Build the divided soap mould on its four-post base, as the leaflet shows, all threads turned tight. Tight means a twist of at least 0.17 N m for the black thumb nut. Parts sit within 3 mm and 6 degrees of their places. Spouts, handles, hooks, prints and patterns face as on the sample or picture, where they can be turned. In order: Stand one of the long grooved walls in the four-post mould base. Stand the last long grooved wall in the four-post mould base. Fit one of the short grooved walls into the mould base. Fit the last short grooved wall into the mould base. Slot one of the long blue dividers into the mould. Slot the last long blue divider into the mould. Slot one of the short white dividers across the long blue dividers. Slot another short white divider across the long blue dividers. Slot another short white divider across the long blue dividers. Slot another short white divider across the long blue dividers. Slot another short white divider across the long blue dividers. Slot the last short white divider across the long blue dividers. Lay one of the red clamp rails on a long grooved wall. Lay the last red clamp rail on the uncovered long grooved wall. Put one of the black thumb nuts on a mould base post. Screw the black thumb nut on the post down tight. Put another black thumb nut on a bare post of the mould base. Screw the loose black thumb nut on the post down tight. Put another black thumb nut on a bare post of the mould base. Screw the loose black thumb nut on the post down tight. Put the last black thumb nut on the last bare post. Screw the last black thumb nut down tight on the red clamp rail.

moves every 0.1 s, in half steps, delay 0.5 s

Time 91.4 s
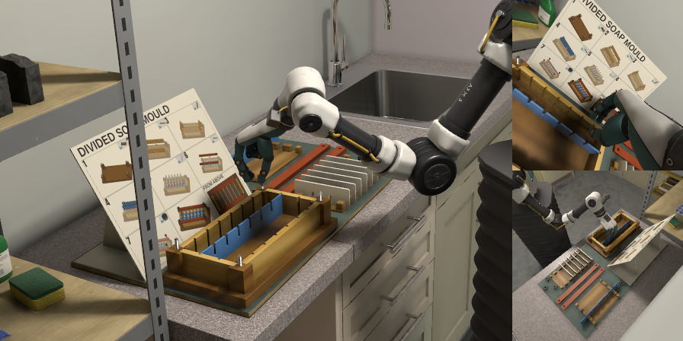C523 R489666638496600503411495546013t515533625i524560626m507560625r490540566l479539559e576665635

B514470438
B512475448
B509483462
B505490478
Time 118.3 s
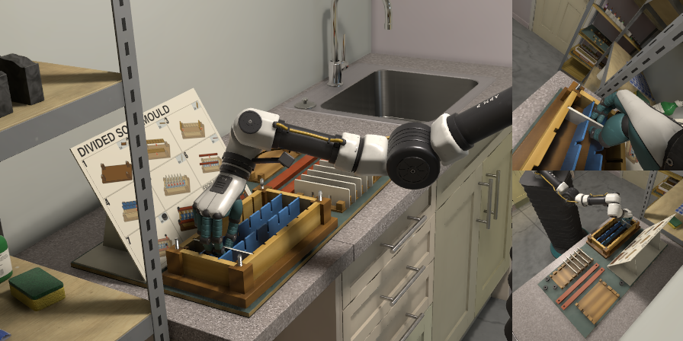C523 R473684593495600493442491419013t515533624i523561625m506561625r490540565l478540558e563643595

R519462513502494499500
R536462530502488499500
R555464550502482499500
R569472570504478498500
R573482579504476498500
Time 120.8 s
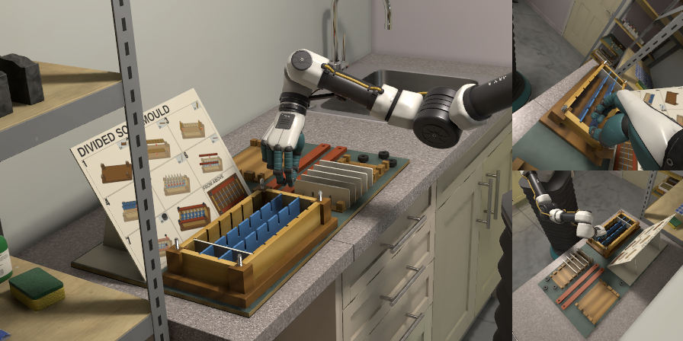C523 R508674652498600497455496411013t515533624i523561625m506561625r490540566l479539560e584640636

hold
hold
hold
hold
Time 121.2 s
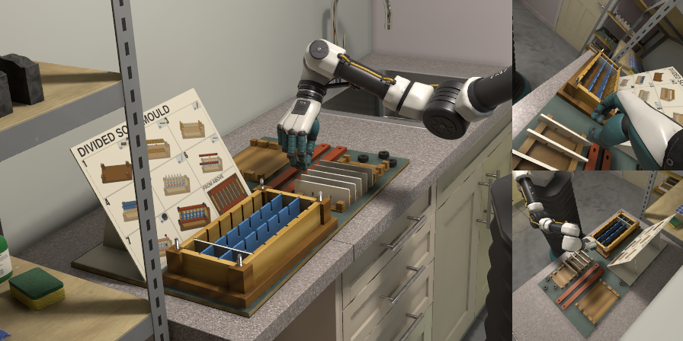C523 R515674668498600496449496414013t515533624i523561625m506561625r490540566l479539560e592641649

hold
hold
hold
R511498506
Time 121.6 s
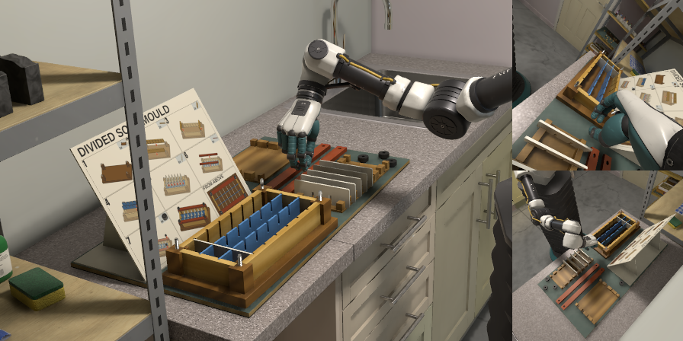C523 R515674666498600497449496414013t515533624i523561625m506561625r490540566l479539560e591640648

R520500520
R538504540
R553508555
R565508567
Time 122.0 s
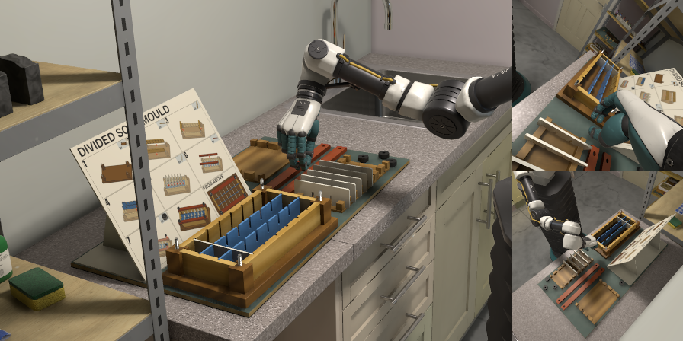C523 R515673666498600497449496414013t515533624i523561625m506561625r490540566l479539560e591640648

R569506570
R569508570
R566510569
R557510558
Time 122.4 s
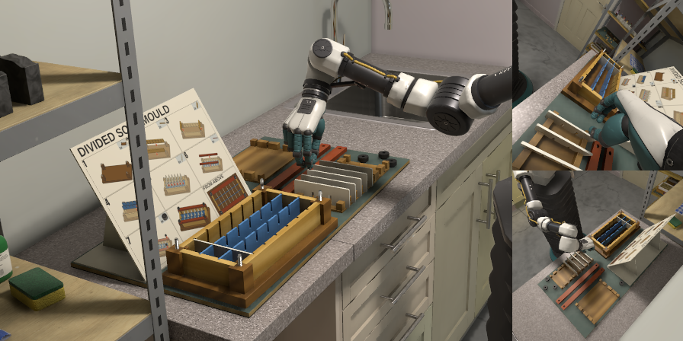C523 R520675672498600497449496414013t515533624i523561625m506561625r490540566l479539560e594639651

R544510544
R528512523
R512512508
R504508498
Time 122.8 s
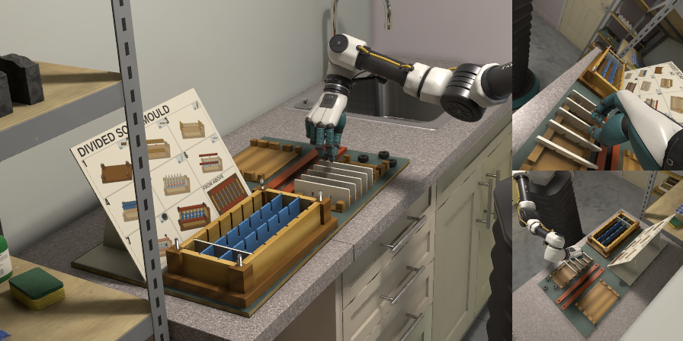C523 R533677687498600497449496414013t515533624i523561625m506561625r490540566l479539560e602635658

hold
R502496495
hold
hold
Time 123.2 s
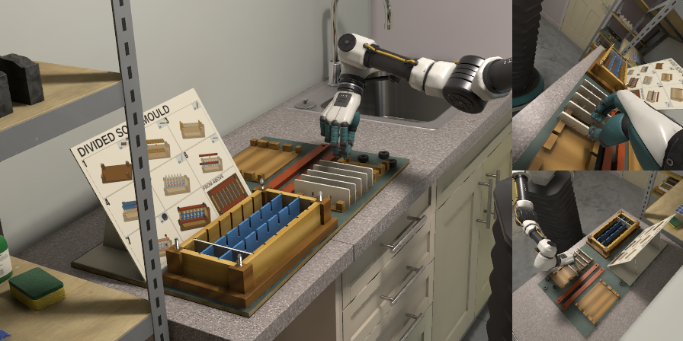C523 R541680695498600496449496414013t515533624i523561625m506561625r490540566l479539560e604631661

R504504498
R504514500
R504522500
R504522498t500505500i500496500m500496500
R503520497
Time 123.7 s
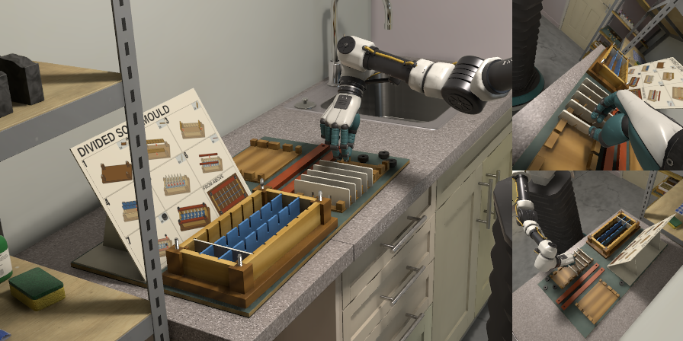C523 R541681696498600497449496414013t515533624i523561625m506561625r490540566l479539560e603631660

R504514494t500505500m500496500
R504506494t500504500i500496500m500496500
Rt500504500i500496500m500496500
Ri500496500m500498500
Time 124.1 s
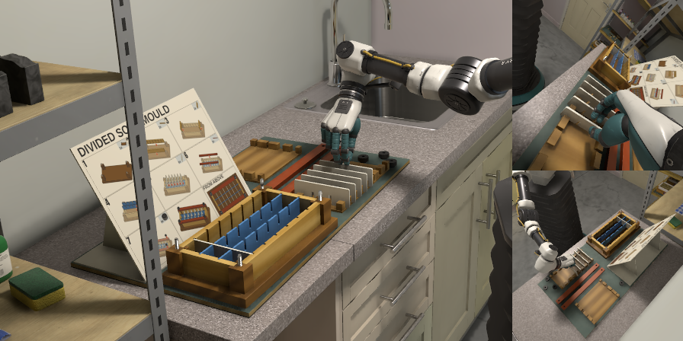C523 R541685696498600496449496414012t515533624i523561625m506561625r490540566l479539560e602632660

R503496497t500503499i500499500
Rt501510496i499497498m499496498r500500498l500500498
Rt501516493i499494497m499493496r500500497
R502490495t502517493i498493497m499492496l501500497
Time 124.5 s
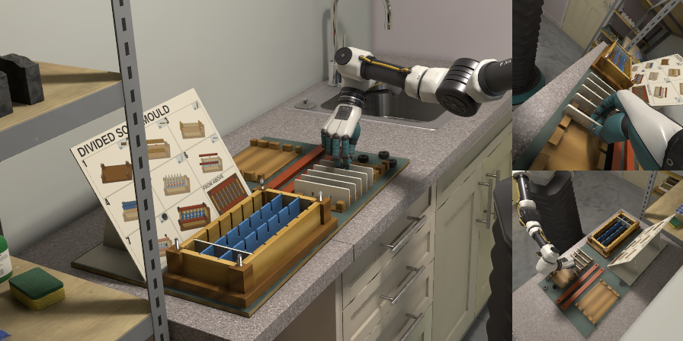C523 R541688696498600497449496414002t515539625i523556625m506556625r490540566l479539560e600632659

R502474495r500500497
R501454493i498492497r500500497l501501497
R496436486r500500497
R482428471500498500500r500500497l500500498
